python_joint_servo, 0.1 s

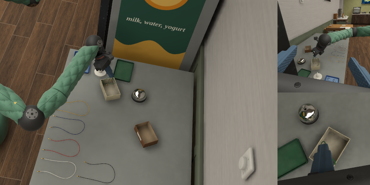R joints 75 33 -75 99 -137 97 87, 902 -134 127, 51 -27 -82, -48 -88 0, 0. L joints 39 33 1 111 109 -77 134, 731 261 395, 20 -98 -8, -95 -17 -27, 110. Torso joints 562. Camera 738 -1436 1726, 15 59 -79, 99 -3 17
right.servo_j([1.317, 0.573, -1.316, 1.722, -2.396, 1.697, 1.519])
right.gripper.move(0.000)
left.servo_j([0.678, 0.577, 0.012, 1.942, 1.899, -1.344, 2.344])
left.gripper.move(0.110)
torso.move(0.562)

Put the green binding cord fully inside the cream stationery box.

right.servo_j([1.278, 0.595, -1.331, 1.718, -2.426, 1.650, 1.519])
right.gripper.move(0.002)
left.servo_j([0.677, 0.578, 0.013, 1.942, 1.900, -1.344, 2.343])
